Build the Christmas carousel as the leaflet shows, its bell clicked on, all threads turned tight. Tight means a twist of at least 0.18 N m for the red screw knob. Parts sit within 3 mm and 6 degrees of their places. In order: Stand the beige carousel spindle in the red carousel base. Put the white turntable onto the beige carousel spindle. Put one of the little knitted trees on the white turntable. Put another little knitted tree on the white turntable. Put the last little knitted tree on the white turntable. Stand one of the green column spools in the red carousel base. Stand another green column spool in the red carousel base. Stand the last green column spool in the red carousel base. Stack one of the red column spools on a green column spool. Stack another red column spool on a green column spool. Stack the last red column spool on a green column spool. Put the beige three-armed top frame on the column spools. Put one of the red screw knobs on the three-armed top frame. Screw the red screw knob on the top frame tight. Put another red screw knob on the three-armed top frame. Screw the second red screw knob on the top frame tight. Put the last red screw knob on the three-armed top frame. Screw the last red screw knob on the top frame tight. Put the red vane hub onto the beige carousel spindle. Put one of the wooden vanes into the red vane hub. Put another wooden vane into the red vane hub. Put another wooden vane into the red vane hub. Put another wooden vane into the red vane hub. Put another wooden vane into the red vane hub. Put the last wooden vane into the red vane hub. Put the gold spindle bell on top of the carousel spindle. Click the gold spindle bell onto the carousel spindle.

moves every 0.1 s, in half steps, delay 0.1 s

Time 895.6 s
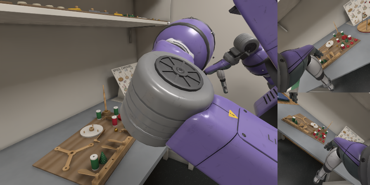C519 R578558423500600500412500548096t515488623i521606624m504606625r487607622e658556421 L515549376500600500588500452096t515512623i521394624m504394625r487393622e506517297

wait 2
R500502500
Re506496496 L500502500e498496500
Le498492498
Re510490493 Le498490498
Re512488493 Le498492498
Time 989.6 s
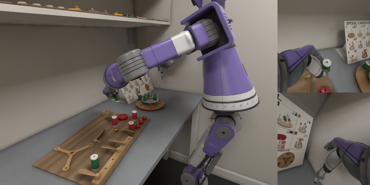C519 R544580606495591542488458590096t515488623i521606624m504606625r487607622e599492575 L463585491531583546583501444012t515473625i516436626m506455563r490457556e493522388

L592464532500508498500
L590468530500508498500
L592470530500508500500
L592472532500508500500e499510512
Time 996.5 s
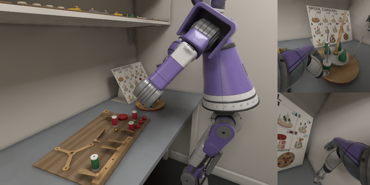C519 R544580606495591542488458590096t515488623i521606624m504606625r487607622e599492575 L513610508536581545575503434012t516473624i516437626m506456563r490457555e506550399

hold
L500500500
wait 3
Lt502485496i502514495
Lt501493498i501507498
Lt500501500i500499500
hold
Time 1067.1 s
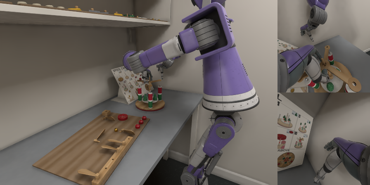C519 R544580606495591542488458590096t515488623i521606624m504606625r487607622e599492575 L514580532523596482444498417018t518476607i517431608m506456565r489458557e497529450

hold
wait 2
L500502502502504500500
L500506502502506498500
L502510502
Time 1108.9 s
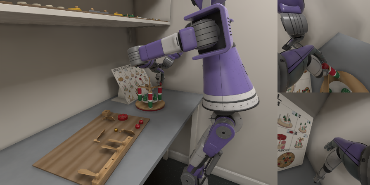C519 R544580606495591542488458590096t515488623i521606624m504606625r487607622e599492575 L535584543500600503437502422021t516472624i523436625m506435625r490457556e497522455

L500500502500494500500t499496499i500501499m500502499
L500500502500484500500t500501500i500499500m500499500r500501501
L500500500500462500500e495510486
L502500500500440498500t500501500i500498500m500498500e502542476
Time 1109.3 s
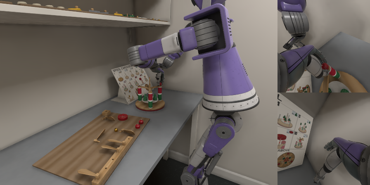C519 R544580606495591542488458590096t515488623i521606624m504606625r487607622e599492575 L535584543499600503449502414024t516473624i524435625m506434625r490458556e496522453

L502500500500424496500t500502500i500498500m500497500
L500500500500416498500t500502500i500497500m500497500e517552491
L500500502502414498500
L500500502502410498500r500501504
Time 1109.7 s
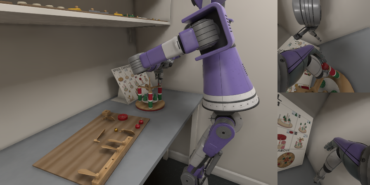C519 R544580606495591542488458590096t515488623i521606624m504606625r487607622e599492575 L535584543501600503508503400029t516475624i524432625m507431626r490458556e500534451

L500498502500412500500t499501500r500501505
L502500500500412498500r500501506e551530543
L500500500500430500500t499500500r500501505
L500500498500464502500i500499501r500501504
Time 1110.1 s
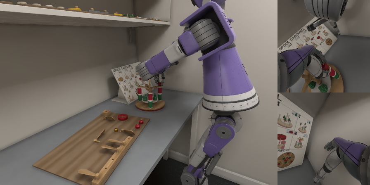C519 R544580606495591542488458590096t515488623i521606624m504606625r487607622e599492575 L535583543500600504564503424030t515476624i524432625m507431626r490460563e510541458

L500502498
L500502498498498500500
Lr500500501
hold
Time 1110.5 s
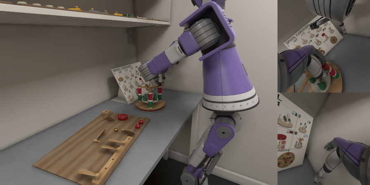C519 R544580606495591542488458590096t515488623i521606624m504606625r487607622e599492575 L535584543500600503568503427030t515476624i524430626m507431626r490460566e511542459

L502500500500502500500t500495500i500505500m500505500
L500500500500506500500t500492499i500506499m500504499
L500500500500512500500t500498500i500503500m500502500
L500500500500516500500t500497499i500503499m500502499
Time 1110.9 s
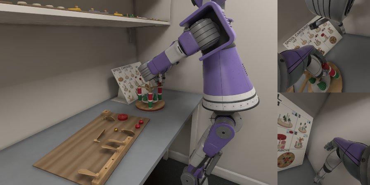C519 R544580606495591542488458590096t515488623i521606624m504606625r487607622e599492575 L535584543500600503564502424024t515473624i524435626m507433625r490460566e510541458

L500500500500530502500t501491498i499505499m500505499r500499498
L500500500500560502500t501484495i499509497m499508497r500500497
L498500500500582502500t501482495m499508497r500500497e452464463
L500500500500588502500t500483495i499508498r500500497
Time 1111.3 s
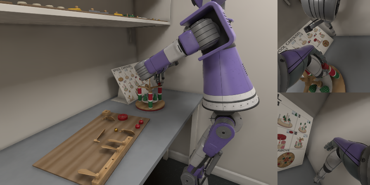C519 R544580606495591542488458590096t515488623i521606624m504606625r487607622e599492575 L535584543499600503529503404020t516471624i524436625m506435625r490460563e503537453

L500500500498590502500t500485496r500500497
L498500500498586502500r500500497
L498500500500586500500t499487496i499506498m501506498r500499497
L498500500500582500500t499489497r500499497e491456519
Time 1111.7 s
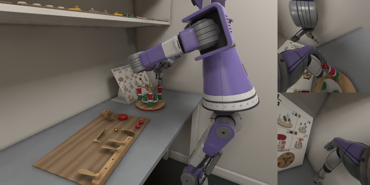C519 R544580606495591542488458590096t515488623i521606624m504606625r487607622e599492575 L535584542499600502464502407020t516471624i524437625m506435625r490460560e497527451

L498500502502572502500t499490498i499505499m501505499r500499497
L500500502502546500500r500499498
L500500502t498490498i499504499m500504499
Lt498492498i499503499m500503499r500499499
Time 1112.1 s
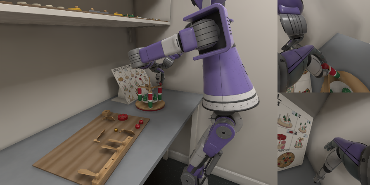C519 R544580606495591542488458590096t515488623i521606624m504606625r487607622e599492575 L535584543500600503434503425021t516472625i524437625m506435625r490458557e498524454

Lt497494498i499502499m500502499
Lt498496499i499501500m500501500r500499500
L500500502500490500500t499499500i500501500r500500501
L500500502500478500500t501500500i501500500m500499500
L500502500500456500500t501500500i500499500r500501500
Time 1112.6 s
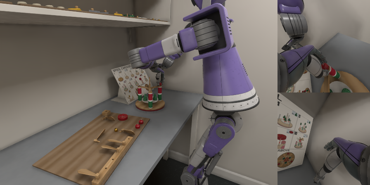C519 R544580606495591542488458590096t515488623i521606624m504606625r487607622e599492575 L535584543500600503440502420024t516474625i524436626m506435626r490457557e497524454

L500502500498436498500t501501500i500498500m500498500e495506482
L502500500500424496500t500502500i500497500m500497500
L502500500500416498500t500503500i500497500m500496500
L500500500502410498500i500497500m500498500r500501502
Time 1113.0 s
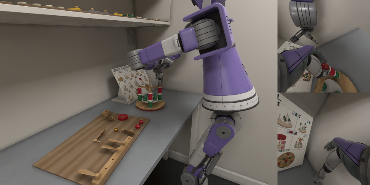C519 R544580606495591542488458590096t515488623i521606624m504606625r487607622e599492575 L535584543500600502491502400029t516475625i524433626m506431626r490458557e498528451

L500500502502402498500t499501500r500501505
L500500502502398498500r500502506
L502500502500398498500r500501506e559540552
L502500500500408498500i499500500r500500504
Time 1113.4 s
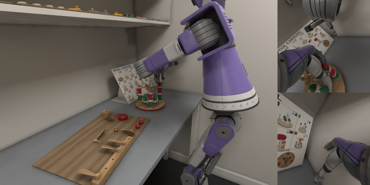C519 R544580606495591542488458590096t515488623i521606624m504606625r487607622e599492575 L535584543501600504562502421031t515477625i524431626m506431626r490460563e508539458

L502500500500446500500t500499500r500500503
L502502498498482502500
L500502498r500500501
L500502498498500500500
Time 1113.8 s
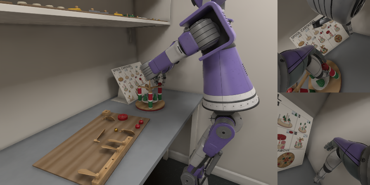C519 R544580606495591542488458590096t515488623i521606624m504606625r487607622e599492575 L535584543499600503579503438030t515476625i523431626m506431626r490460566e513541462

L500500500t500495500i500504500m500504500
L500500500500504500500t500494499i500503499m500503499
L500500500500508500500t501483495i499508498m500508497r500500498
L500500500500514500500t500496499i500502500m500502499r500499500
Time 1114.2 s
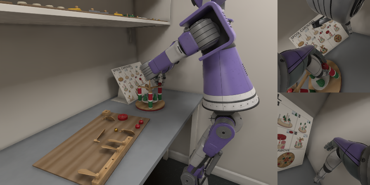C519 R544580606495591542488458590096t515488623i521606624m504606625r487607622e599492575 L535584543500600503577502436022t516471624i523434625m506434625r490460565e512541462

L500500500500526500500t500490497i500505499m500506498r500500499e479486487
L498500500500558502500t501481494i499510497m499510497r500500497
L498500500500590502500t501476492i499512496m499512496r500500497
L500500500500602502500t501477492i499510497m500510496r500500497e443456456
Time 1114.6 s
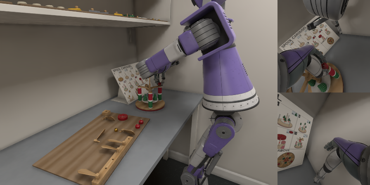C519 R544580606495591542488458590096t515488623i521606624m504606625r487607622e599492575 L535584543500600503544503410020t516471624i524436625m506435625r490460563e505537455

L500500500500602502500t500479493i499508498m500509497r500500497
L500500500500594502500t500481494i498507498m500508497
L500500500500586502500t500483495i498506498r500499497
L498500502500582502500t500486496i499505499m500506498r500499497
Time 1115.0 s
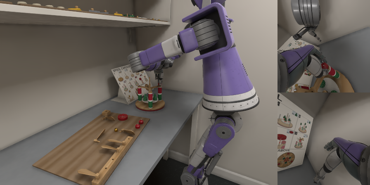C519 R544580606495591542488458590096t515488623i521606624m504606625r487607622e599492575 L535584542499600503475502403020t516470624i524436625m505435625r490459559e496525451

L498500502500576502500t499487497
L498500502500576502500t499488497i499504499m501505498r500499498
L498500504498580500500t498489497m501504498
L500500504500586500500t498491497i499504499m501504499r500499499
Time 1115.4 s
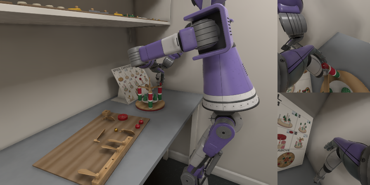C519 R544580606495591542488458590096t515488623i521606624m504606625r487607622e599492575 L535584542499600502425501434021t517471624i524436625m506435625r490458557e499523457

L502500502502574500500i499504499m500504499r500499499
L502500502500538500500
Lt497490497
L502500502500502500500t497488497m500504498
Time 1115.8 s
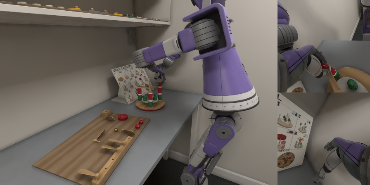C519 R544580606495591542488458590096t515488623i521606624m504606625r487607622e599492575 L535584543500600503407501462021t517471624i524436625m506435625r490457556e504525463

Lt498487497i499505499m500505498
hold
L502500502500496500500t499493498i500502499m500503499
L502500502500486500500t500499500i500500499m500501500
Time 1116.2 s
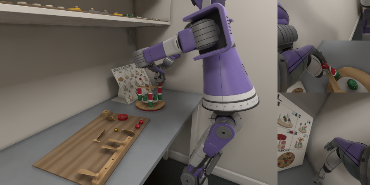C519 R544580606495591542488458590096t515488623i521606624m504606625r487607622e599492575 L535584543500600504408501461021t516471624i524436625m506435625r490457556e504525463

L502500502500468500500t500501500i500499500m500499500
L500500502500442498500t500501500i500498500m500498500e470488464
L500502500500424498500t500501499i500498500m500497500
L502500498500422496500t500501499i500498500m500497500e474484464
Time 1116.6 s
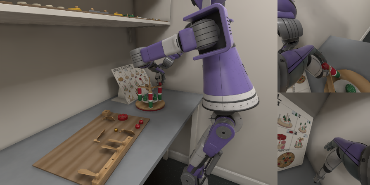C519 R544580606495591542488458590096t515488623i521606624m504606625r487607622e599492575 L535584543498600503430501428026t516474624i524434625m506433625r490457556e498522456

L502500498500424496500i500498500
L502500498500424496500i500499500e493510480
L502500500500420496500t500501500i500499500r500502504
L500500502502414498500r500503506
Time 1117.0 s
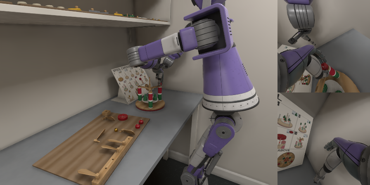C519 R544580606495591542488458590096t515488623i521606624m504606625r487607622e599492575 L535584542500600502481502402028t516475624i524432625m506431625r490458556e496524452

L498498502502406498500i500499500r500502508
L498500502502400498500t499501500
L498500502500396498500r500500504e555544547
L500500500500396498500
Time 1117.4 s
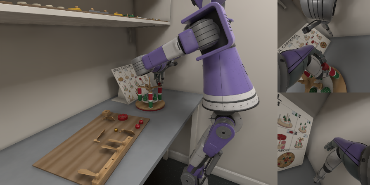C519 R544580606495591542488458590096t515488623i521606624m504606625r487607622e599492575 L535584543501600503552503415030t515476624i524431625m506431625r490460564e505535457

L500500500500426500500
L502502498498468500500r500500501
hold
hold
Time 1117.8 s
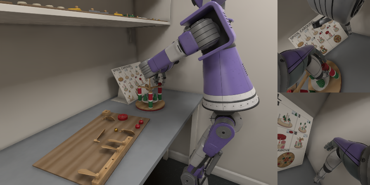C519 R544580606495591542488458590096t515488623i521606624m504606625r487607622e599492575 L535584543500600504578502437030t515476624i524431625m506431625r490460566e511539462

L500502500498504502500m500501500
L500500500500508502500t500497500i500503500m500505500
L500500500500512500500
L500500500500522500500e481488489
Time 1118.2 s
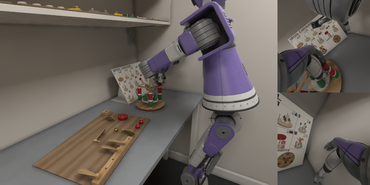C519 R544580606495591542488458590096t515488623i521606624m504606625r487607622e599492575 L535584543499600503574503433025t515474624i524433625m506434625r490460566e510539461

L500500500498552500500t500497501i500503501m500499500
L500502500498580502500t500502501i500500501m500501500
L500500498500594502500t501491498i499503499m500506498r500500499e447460455
L500500498500596502500t502480494i498508497m500512496r500500497
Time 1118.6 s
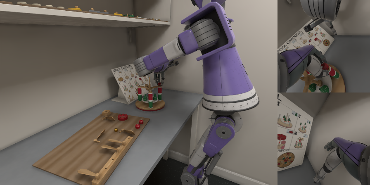C519 R544580606495591542488458590096t515488623i521606624m504606625r487607622e599492575 L535584543499600502530503405024t515473624i524434626m506435625r490460566e501532454

L500500498500594502500t502476492i498511496m500513495
L502500500500592500500t501482494i499509497m500511495r500500497
L502498500500584500500t500482494i499510497m499512495r500500497
L500498500500576500500t500483495i499509498m499512496
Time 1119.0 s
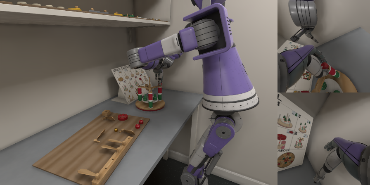C519 R544580606495591542488458590096t515488623i521606624m504606625r487607622e599492575 L535584543499600503463502407021t516471624i524435625m506436625r490460562e496522453

L500498500500564502500t500483495m500511496r500500497
L500498500502538500500t500484495i499508498m500510497r500499497
Lt500486496i499507498m500508497
Lt499490498i499504499m500506498r500499497
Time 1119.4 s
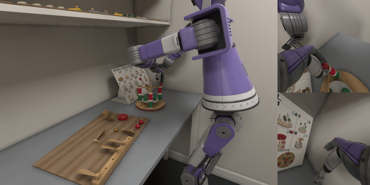C519 R544580606495591542488458590096t515488623i521606624m504606625r487607622e599492575 L535584543500600504437503423021t516471624i524436625m505436626r490459558e497521455

L502498500t499494498i500502499m501505498r500499498
L502498500500498500500t499496499i500501500m500503499
L500498500500490500500t500498500m500501500r500500501
L500500498500476500500t500499500i500499500m499500500r500501502
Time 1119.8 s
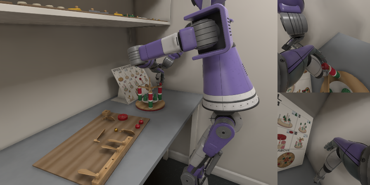C519 R544580606495591542488458590096t515488623i521606624m504606625r487607622e599492575 L535584543500600503439503420023t516473624i524435625m506436626r490458557e497521455

L502500498498454498500t501500500i500499500m500499500e495514484
L502500500498436498500t501501500i500498500m500498500e505544478
L498500500500426498500t500502499i500497500m500498499
L498498500502418498500t500503499m500498499
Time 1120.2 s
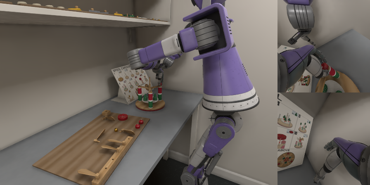C519 R544580606495591542488458590096t515488623i521606624m504606625r487607622e599492575 L535584543500600502479502402026t516474624i524433625m506433626r490459558e497527451

L500500500502414498500t500501500
L500500502502416500500t500501500m500498500r500501503
L500500502500418500500r500501505
L500500502500418498500t499500500m501499500r500500506
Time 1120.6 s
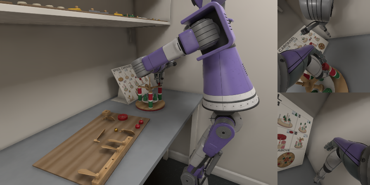C519 R544580606495591542488458590096t515488623i521606624m504606625r487607622e599492575 L535584543500600503541503409030t516476624i524431625m505431625r490460561e504537454

L500500500500442500500i500499500r500500504
hold
Lr500500501
Lr500500501
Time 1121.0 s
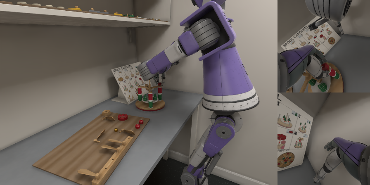C519 R544580606495591542488458590096t515488623i521606624m504606625r487607622e599492575 L535584543500600504563503422030t515476624i524430625m506431625r490460565e509540458

Lt500499500i500501500m500502500
L502500500500502500500t500496500i500505500m500505500e494492500
L500500500500506500500
L500500500500512500500t500496500i500504500
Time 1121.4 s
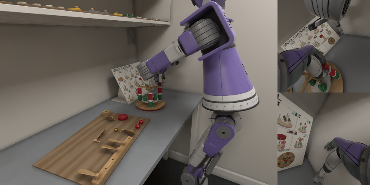C519 R544580606495591542488458590096t515488623i521606624m504606625r487607622e599492575 L535584543499600504561503421025t515474624i524434625m506435625r490460566e508539458

L500500500500518500500t500496499m500502499
L498502500498540500500t501486496i499506498m499507497r500500498
L500502500498566502500t502477492i498510496m499511495r500500497
L500500498500580502500t501478493i498509497
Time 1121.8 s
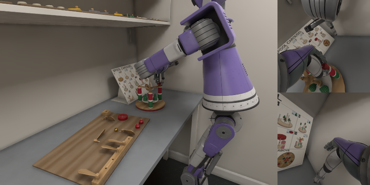C519 R544580606495591542488458590096t515488623i521606624m504606625r487607622e599492575 L535584543499600503534503406021t516472624i524436625m506436625r490460564e503536454

L498500500500582502500i499509497m500511496r500500497e460454476
L498500500500584502500t500479493i499510497r500500497
L498500500500582502500t500480493
L498500500500580500500t500481494i498508497m500510496r500499497
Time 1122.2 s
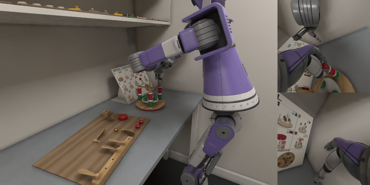C519 R544580606495591542488458590096t515488623i521606624m504606625r487607622e599492575 L535584543499600503472502404020t516471624i524436625m506436625r490460561e497526451

L498500500500576500500t499483495i498508498m500509497
L498500502500556500500t499484495i498507498r500499497
L498500502500526500500t499485496i499507498m500508497
Lt498486496i499507498r500499498
